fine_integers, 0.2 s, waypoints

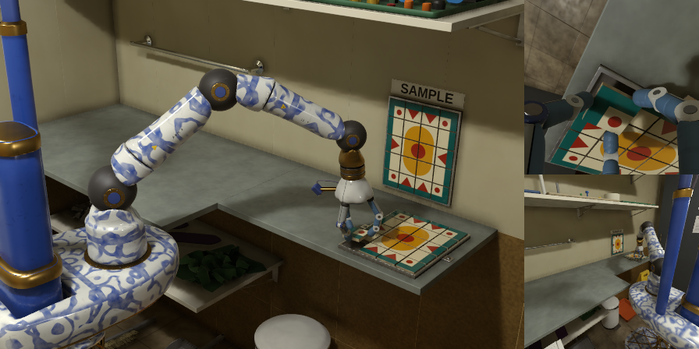R 533 -343 46, 7 -8 -99, 99 9 6, 51, tips 0 -31 146, 30 17 146, -31 17 146. Base. Camera -658 -1293 838, 62 68 -39, 74 -67 1
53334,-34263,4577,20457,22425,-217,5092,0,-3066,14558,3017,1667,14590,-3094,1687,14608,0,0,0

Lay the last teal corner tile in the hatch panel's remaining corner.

53185,-34386,3262,20397,22359,-83,3596,0,-2766,14557,1838,1350,14234,-2060,1301,14345,-1,-13,0
